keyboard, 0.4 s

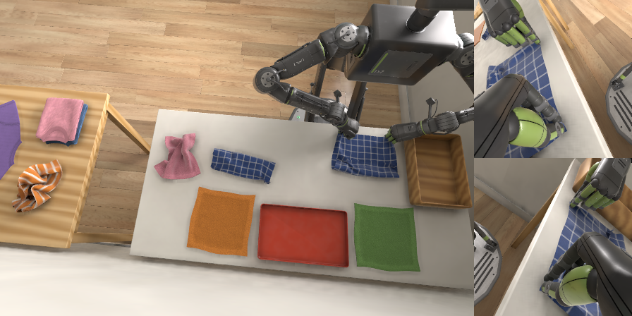R 486 1110 465, 1 100 0, 99 -1 -14, 0, tips 14 38 125, 17 50 125, 7 44 71, -10 41 63, -21 40 57. L 699 1110 441, 0 100 0, 100 0 -1, 0, tips 15 -39 125, 17 -52 126, 6 -44 70, -10 -40 62, -21 -40 56. Base. Camera 1125, 0 96 29, 100 0 0

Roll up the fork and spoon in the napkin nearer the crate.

R> r7 s1 q1 thumb 0 1 0 middle 0 0 -4 ring 0 0 -3 little 0 0 -3 L> r7 s1 e1 middle 0 0 -3 ring 0 0 -3 little 0 0 -2
